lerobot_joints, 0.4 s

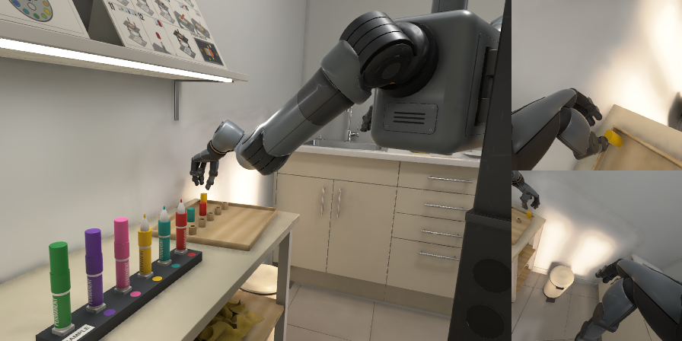R joints 48 147 -78 130 -48 22 159, 380 -424 282, 0 -1 -100, 100 -1 0, 96, tips 17 -13 122, 29 106 123, 6 107 125, -18 107 121. L joints 44 15 -42 63 6 -57 47, 739 80 82, 13 6 -99, -99 3 -13, 30, tips 17 -24 123, 26 -71 124, 6 -70 124, -13 -40 66. Torso joints 684. Base. Camera -230 814 358, 69 -70 -18, -71 -71 4
{"right_j1.pos": 47.7, "right_j2.pos": 146.6, "right_j3.pos": -78.5, "right_j4.pos": 129.9, "right_j5.pos": -48.4, "right_j6.pos": 21.8, "right_j7.pos": 158.7, "right_grip.pos": 100, "right_thumb_x.pos": 16.8, "right_thumb_y.pos": -12.7, "right_thumb_z.pos": 121.9, "right_index_x.pos": 29.1, "right_index_y.pos": 106.0, "right_index_z.pos": 123.5, "right_middle_x.pos": 5.6, "right_middle_y.pos": 107.0, "right_middle_z.pos": 124.6, "right_ring_x.pos": -18.0, "right_ring_y.pos": 106.8, "right_ring_z.pos": 121.1, "left_j1.pos": 44.2, "left_j2.pos": 14.9, "left_j3.pos": -41.7, "left_j4.pos": 62.9, "left_j5.pos": 6.2, "left_j6.pos": -56.8, "left_j7.pos": 47.3, "left_grip.pos": 32, "left_thumb_x.pos": 16.7, "left_thumb_y.pos": -23.7, "left_thumb_z.pos": 122.9, "left_index_x.pos": 25.7, "left_index_y.pos": -70.6, "left_index_z.pos": 124.4, "left_middle_x.pos": 5.6, "left_middle_y.pos": -70.3, "left_middle_z.pos": 124.3, "left_ring_x.pos": -13.1, "left_ring_y.pos": -40.4, "left_ring_z.pos": 66.3, "t1.pos": 684.5, "forward.pos": 0.0, "left.pos": 0.0, "turn_left.pos": 0.0}

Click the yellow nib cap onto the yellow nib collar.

{"right_j1.pos": 47.7, "right_j2.pos": 146.6, "right_j3.pos": -78.5, "right_j4.pos": 130.0, "right_j5.pos": -48.4, "right_j6.pos": 21.8, "right_j7.pos": 158.7, "right_grip.pos": 100, "right_thumb_x.pos": 16.8, "right_thumb_y.pos": -12.7, "right_thumb_z.pos": 121.9, "right_index_x.pos": 29.1, "right_index_y.pos": 105.9, "right_index_z.pos": 123.5, "right_middle_x.pos": 5.6, "right_middle_y.pos": 107.0, "right_middle_z.pos": 124.6, "right_ring_x.pos": -18.0, "right_ring_y.pos": 106.8, "right_ring_z.pos": 121.1, "left_j1.pos": 43.7, "left_j2.pos": 12.9, "left_j3.pos": -42.9, "left_j4.pos": 57.3, "left_j5.pos": 4.8, "left_j6.pos": -52.0, "left_j7.pos": 49.0, "left_grip.pos": 32, "left_thumb_x.pos": 16.7, "left_thumb_y.pos": -23.6, "left_thumb_z.pos": 122.9, "left_index_x.pos": 25.4, "left_index_y.pos": -70.6, "left_index_z.pos": 124.4, "left_middle_x.pos": 5.6, "left_middle_y.pos": -70.2, "left_middle_z.pos": 124.3, "left_ring_x.pos": -13.4, "left_ring_y.pos": -40.8, "left_ring_z.pos": 66.0, "t1.pos": 684.5, "forward.pos": 0.0, "left.pos": 0.0, "turn_left.pos": 0.0}
